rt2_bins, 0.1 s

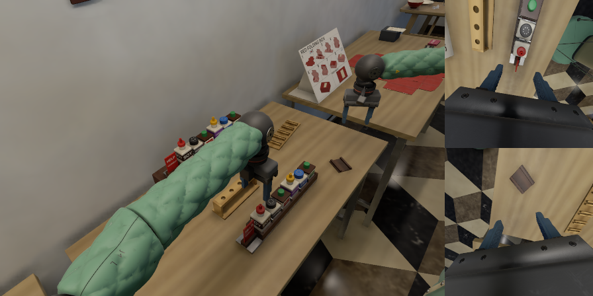R 625 -359 183, 0 0 -100, 77 64 0, 70. L 597 180 222, 0 1 -100, -99 -17 0, 65. Camera 216 522 807, 64 -42 -64, -60 -79 -9

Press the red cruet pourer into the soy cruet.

0 128 128 128 128 128 128 94 129 132 129 128 128 128 94
